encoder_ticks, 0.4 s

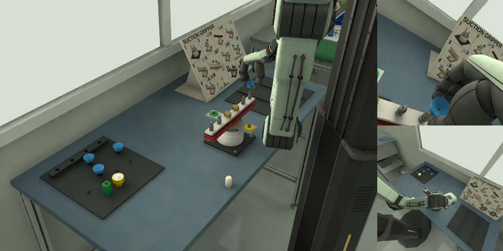R joints 108 8 121 29 -100 -37, 46 -469 195, 2 -3 -100, 53 -85 4, 25, tips 19 36 148, 31 79 150, 7 81 149, -13 52 68. Torso joints 737. Base. Camera 411 812 916, -8 -82 -57, -100 10 -1
3278,2144,3422,2383,910,1622,25,19,36,148,31,79,150,7,81,149,-13,52,68,737,0,0,2048

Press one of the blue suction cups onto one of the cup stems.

3283,2125,3410,2389,941,1605,10,21,68,137,29,63,144,7,64,143,-13,52,68,737,0,0,2048
